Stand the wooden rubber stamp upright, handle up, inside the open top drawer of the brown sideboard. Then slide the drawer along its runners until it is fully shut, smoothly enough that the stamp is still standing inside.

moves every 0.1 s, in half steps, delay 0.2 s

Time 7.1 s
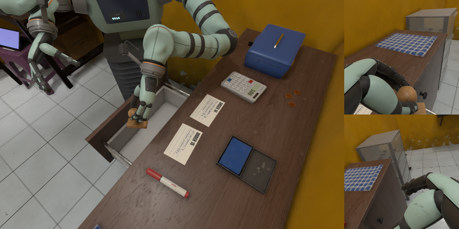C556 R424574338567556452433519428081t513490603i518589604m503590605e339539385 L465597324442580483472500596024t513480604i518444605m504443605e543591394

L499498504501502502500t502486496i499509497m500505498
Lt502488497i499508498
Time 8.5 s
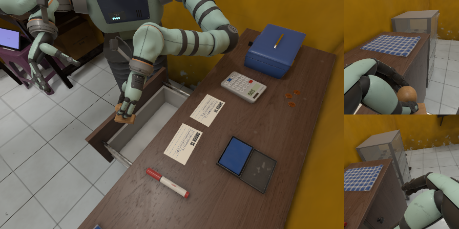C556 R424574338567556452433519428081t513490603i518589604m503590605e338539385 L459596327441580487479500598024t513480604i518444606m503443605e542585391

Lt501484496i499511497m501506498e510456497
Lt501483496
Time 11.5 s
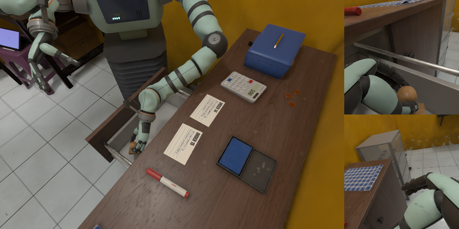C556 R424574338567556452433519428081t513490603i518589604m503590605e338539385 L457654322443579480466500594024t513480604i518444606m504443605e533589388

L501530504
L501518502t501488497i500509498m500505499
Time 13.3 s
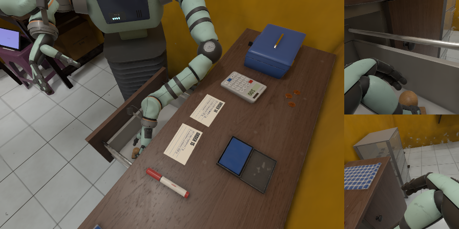C556 R423576338567557452432522430081t513490603i518589604m503590605e338539385 L457661322443579479466500594042t513488605i518434606m503434605e531596390

R479546512529514494500 L501388502e521428486
R479548512530516495500 L503386503e520424490
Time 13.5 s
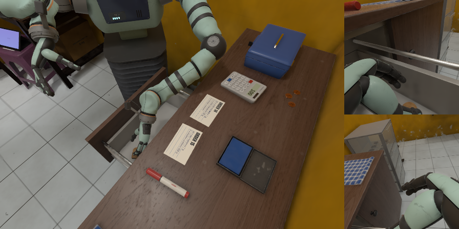C556 R421581339566560454429529436081t513490603i518589604m503590605e338540386 L457652322443579479466501594049t513492605i518430606m503430605e533590389

R479548512530516495500 L507388508e524424495
R479548512531514493500 L523392522e535426506
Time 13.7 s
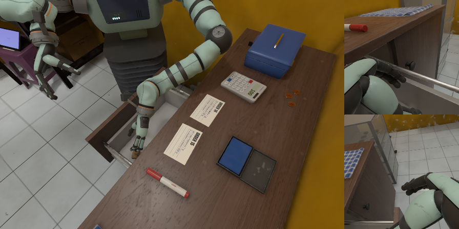C556 R418588341565564459426540446081t513490603i518589604m503590605e336542386 L457637322443579479466501594050t513492605i518430606m503430605e537578387

R478550511529514494500 L537402535e547430520
R480554510530516495500 L546414543
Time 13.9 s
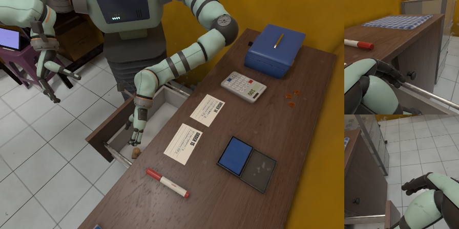C556 R416592342564566461424545453081t513490603i518589604m503590605e336543386 L457628323443579479466501594050t513492605i518430606m503430605e539573387

R484562509530516495500 L546428545
R487574506529514494500 L537446535
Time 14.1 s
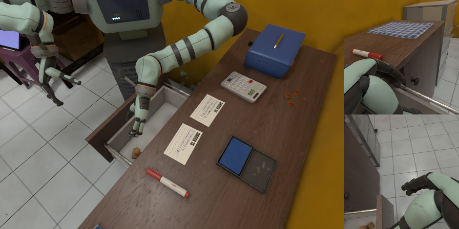C556 R414598343564569466424553463081t513490603i518589604m503590605e335545387 L461617326443579479466501594050t513492605i518430606m503430605e544566389

R490584503527514494500 L526464524
R495590497522512496500 L514480513
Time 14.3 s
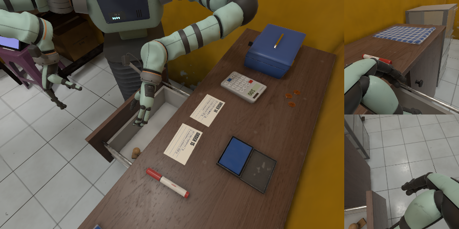C556 R412605344563571470423558474081t513490603i518589604m503590605e335547386 L467609331443579479466501594050t513492605i518430606m503430605e550560393

R504594493518508497500
R510596491514506498500
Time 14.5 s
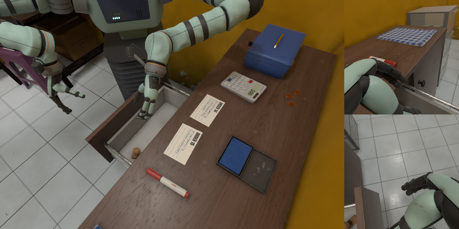C556 R411615344564573474423562485081t513490603i518589604m503590605e335552385 L470605334443579479466501594050t513492605i518430606m503430605e553557395

R512592490512506497500
R510584491510506497500e528548475
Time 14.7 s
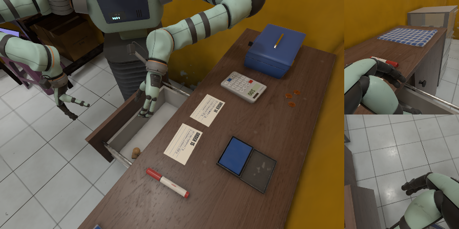C556 R411626343564574478424564492081t513490603i518589604m503590605e337557382 L470605334443579479466500594050t513492605i518430606m503430605e554557396

R508574493508506500500
R508554493506504498500
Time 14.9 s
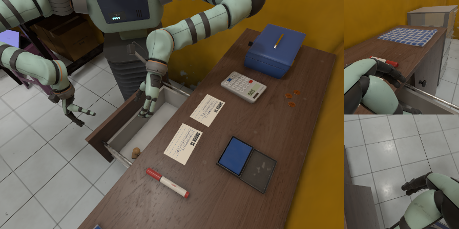C556 R412637342565574480424565497081t513490603i518589604m503590605e339564379 L470605334443579479466500594050t513492605i518430606m503430605e554557396

R505536496504502499500
R502516499
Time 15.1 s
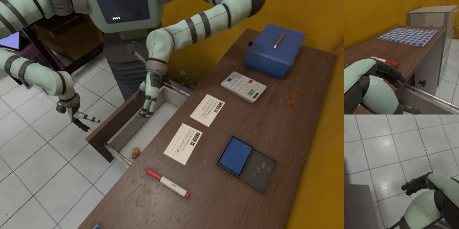C556 R413646341564574481425566501081t513490603i518589604m503590605e342568377 L470605334443579479466500594050t513492605i518430606m503430605e554556396

hold
R501496502
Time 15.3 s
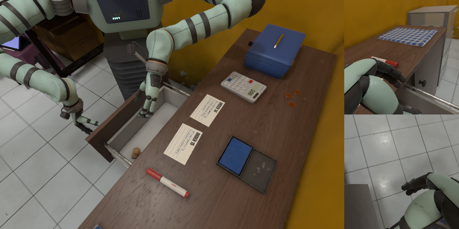C556 R414651340565574482425566503081t513490603i518589604m503590605e344571376 L470605334443579479466500594050t513492605i518430606m503430605e554557396

hold
hold
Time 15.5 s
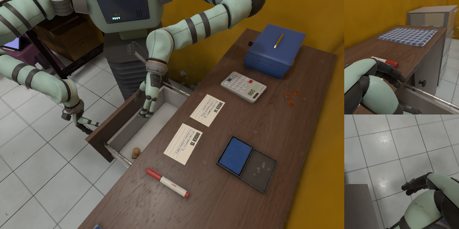C556 R414651340565574482425566503081t513490603i518589604m503590605e344572376 L470605334443579479466500594050t513492605i518430606m503430605e554557396

hold
R501494502
hold
R501494502
hold
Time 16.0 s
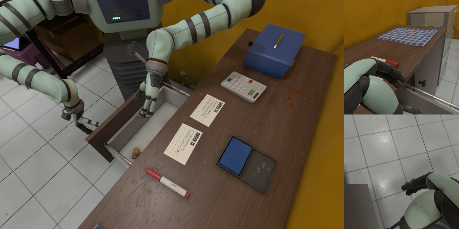C556 R414651340565574482425566503081t513490603i518589604m503590605e344571376 L470605334443579479466500594050t513492605i518430606m503430605e554557396

hold
hold
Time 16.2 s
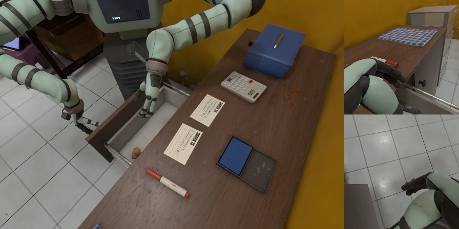C556 R414651340565574482425566503081t513490603i518589604m503590605e344571376 L470605334443579479466500594050t513492605i518430606m503430605e554557396

R509498495
R519498488500502500500
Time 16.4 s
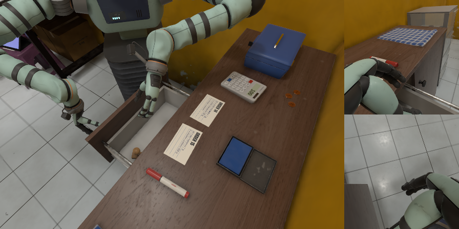C556 R414651340565574482425566503081t513490603i518589604m503590605e344571376 L470605334443579479466500594050t513492605i518430606m503430605e554557396

R525498485
R527498484
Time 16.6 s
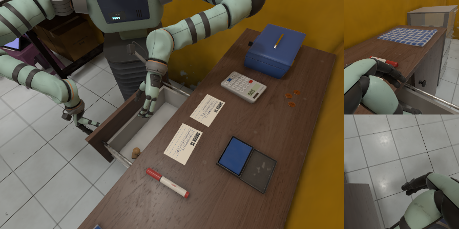C556 R415651339565574482425566503081t513490603i518589604m503590605e344572375 L470605334443579479466500594050t513492605i518430606m503430605e554557396

R534498480
R547500470
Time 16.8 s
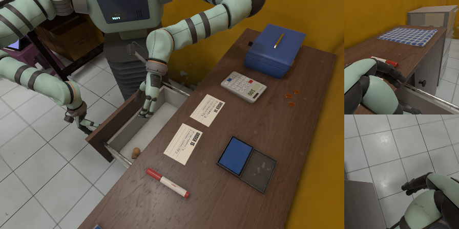C556 R418651337564574482425566504081t510491604i518589604m503590605e347572374 L470605334443579479466500594050t513492605i518430606m503430605e554557396

R560500462t507495499
R569500457t509494499 L504500501
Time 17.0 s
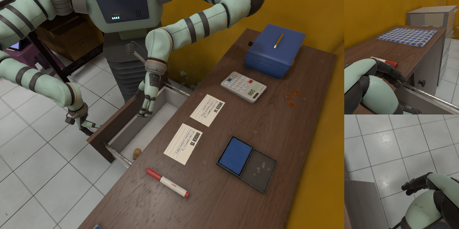C556 R420651335565574482426567503081t507493604i518589604m503590605e349573372 L469605334443579479466500594050t513492605i518430606m503430605e554557396

R571498457t511493499 L502498501
R569498457t511493499
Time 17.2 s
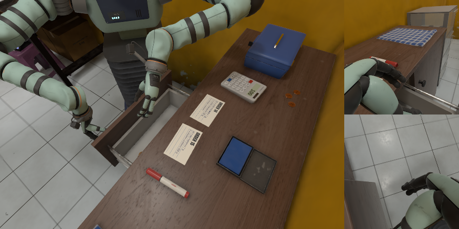C556 R426651330565574482426567503081t506493604i518589604m503590605e354575369 L470605334443579479466500594050t513492605i518430606m503430605e554557396

R566496456t512493498
R566496456t512493498
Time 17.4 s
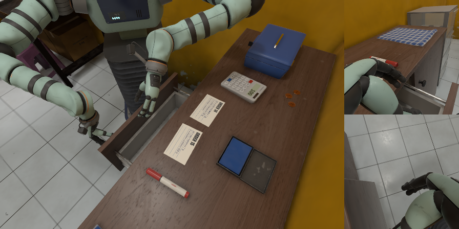C556 R433651326565574482426567503081t508493604i518589604m503590605e361576366 L470605334443579479466500594050t513492605i518430606m503430605e554557396

R566496456t513492498
R568496453t514492498
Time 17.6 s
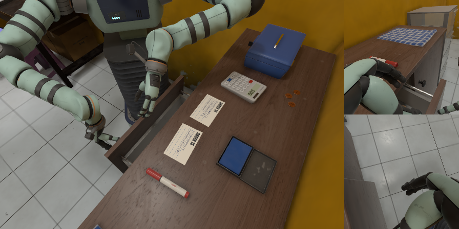C556 R440651321565574483425567503081t508492603i518589604m503590605e368577364 L470605334443579479466500594050t513492605i518430606m503430605e554557396

R564496456t515492498
R557494461t516492497 L502498501
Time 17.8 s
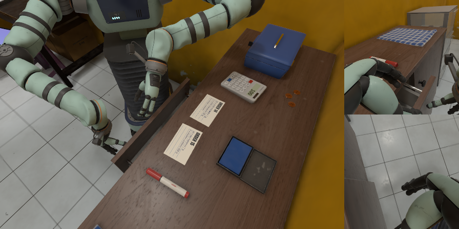C556 R447651316565574483425566503081t508492603i518589604m503590605e376578362 L470605334443579479466500594050t513492605i518430606m503430605e554557396

R547494468t516492497
R536494475t516492497
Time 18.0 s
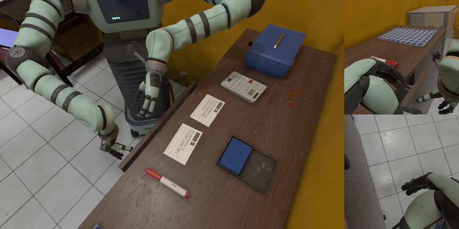C556 R453651312565574483425566503081t510491603i518589604m503590605e385579361 L470605334443579479466500594050t513492605i518430606m503430605e554557396

R526494482
R519494486
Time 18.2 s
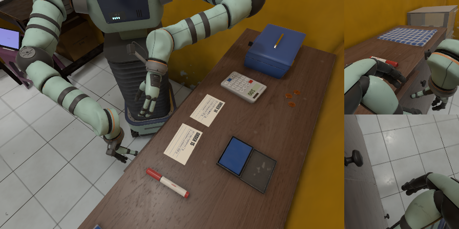C556 R457651309565574483425566502081t512490604i518589604m503590605e392580361 L470605334443579479466500594050t513492605i518430606m503430605e554557396

R516496489t513492497
R516496489
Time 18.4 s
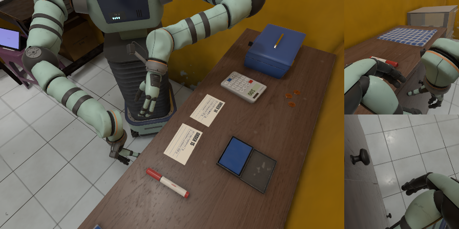C556 R460651307565574482425566502081t513490604i518589604m503590605e396580361 L470605334443579479466500594050t513492605i518430606m503430605e554557396

R516496491
R512496492
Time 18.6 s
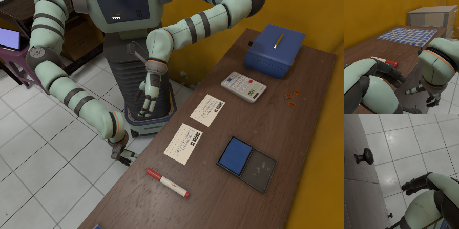C556 R461651306565574482425566502081t514490603i518589604m503590605e398581362 L470605334443579479466500594050t513492605i518430606m503430605e554557396

R511496495
Rt513491496
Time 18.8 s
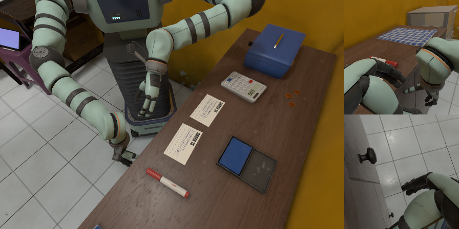C556 R462651305565574482425566502081t513490603i518589604m503590605e401581362 L470605334443579479466500594050t513492605i518430606m503430605e554557396

hold
hold
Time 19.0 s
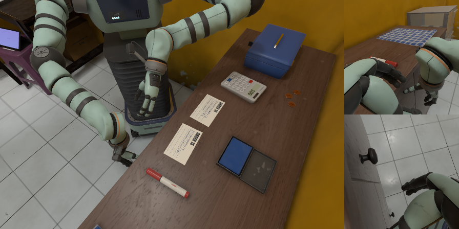C556 R462651305565573482426567502081t512491604i518589604m503590605e401581362 L469605334443579479466500594050t513492605i518430606m503430605e554557396

R496498507t515490496
R482496518t516489495
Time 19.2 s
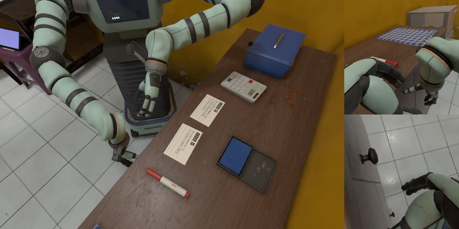C556 R462651305566573482426567502081t511491604i518589604m503590605e401581362 L470605334443579479466500594050t513492605i518430606m503430605e554557396

R463488531t513491496
R448478542t503497498
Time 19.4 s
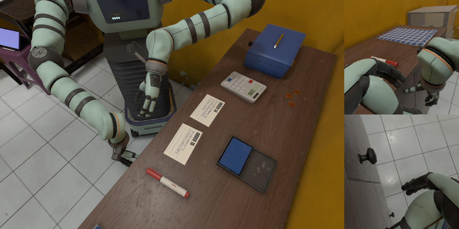C556 R461651306565573482426567502081t518487603i518589604m503590605e400581362 L470605334443579479466500594050t513492605i518430606m503430605e554557396

R442466544t491505503 L497494503
R447460538t487508504
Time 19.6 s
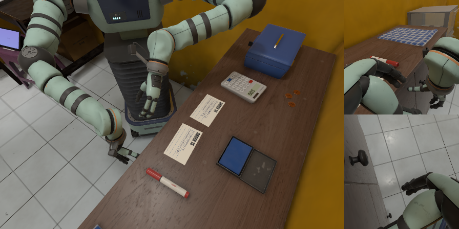C556 R457650309565574481425566503081t526481600i518589604m503590605e393579361 L471605334442579479466500594050t513492605i518430606m503430605e554557396

R462466528t490507503
R476476519t494504502
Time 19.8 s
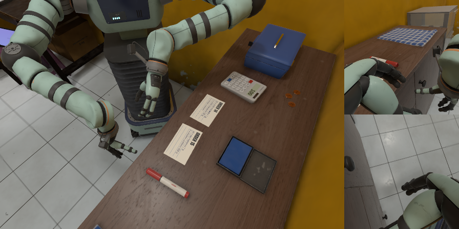C556 R451646314565574481425566503081t521483601i518589604m503590605e384576361 L470605334442579479466500594050t513492605i518430606m503430605e554557396

R487486512 L501498502
hold
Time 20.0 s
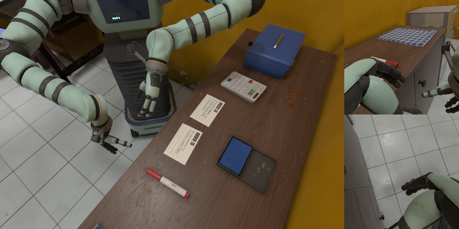C556 R447643316564574481425566503081t515488603i518589604m503590605e378573361 L470605334443579479466500594050t513492605i518430606m503430605e554556396

hold
hold
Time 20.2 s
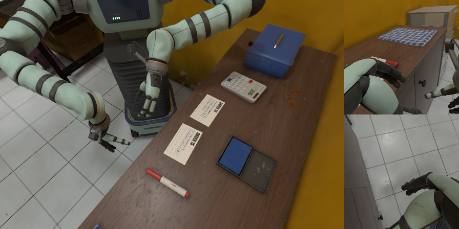C556 R446642317564574481425566503081t513489603i518589604m503590605e376572361 L470605334442579479466500594050t513492605i518430606m503430605e554557396

hold
hold
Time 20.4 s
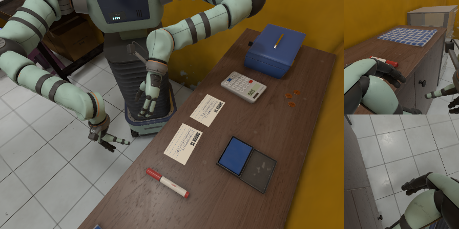C556 R446642317564574482425566503081t513489603i518589604m503590605e376572361 L470605334442579479466500594050t513492605i518430606m503430605e554557396

hold
hold
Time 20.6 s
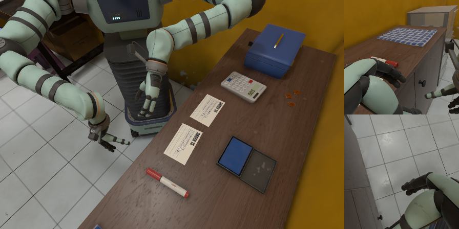C556 R446642317564574482425566503081t513489603i518589604m503590605e376572361 L470605334442579479466500594050t513492605i518430606m503430605e554557396

hold
hold
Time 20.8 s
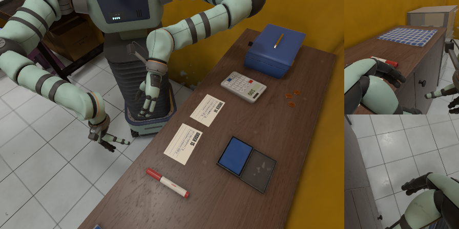C556 R446642317564574482425566503081t513489603i518589604m503590605e376572361 L470605334442579479466500594050t513492605i518430606m503430605e554557396

hold
hold
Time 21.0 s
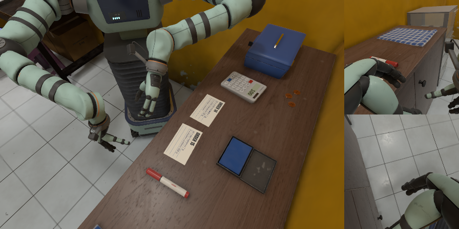C556 R446642317564574482425566503081t513489603i518589604m503590605e376572361 L470605334442579479466500594050t513492605i518430606m503430605e554557396

done
